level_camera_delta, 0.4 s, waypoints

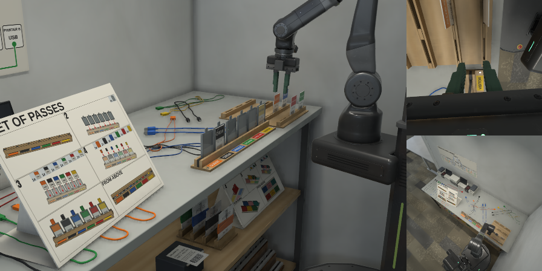R 285 382 1742, -5 100 0, 87 4 -48, 28. Base. Camera 1413, 0 31 95, 100 0 0

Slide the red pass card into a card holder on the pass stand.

R571518579499503494500
